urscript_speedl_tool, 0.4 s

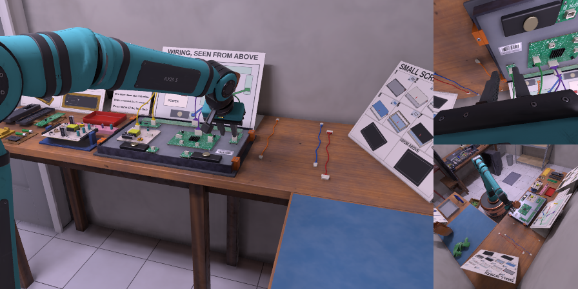R 32 438 986, 16 84 51, -95 0 31, 26. Base. Camera 1347, 0 44 90, 100 1 0

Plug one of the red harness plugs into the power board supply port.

speedl(in_tool([-0.088, -0.188, 0.004, 0.00, -0.01, 0.00]), a=5)
rq_move(195)
set_base([0.000, 0.000, 0.000])
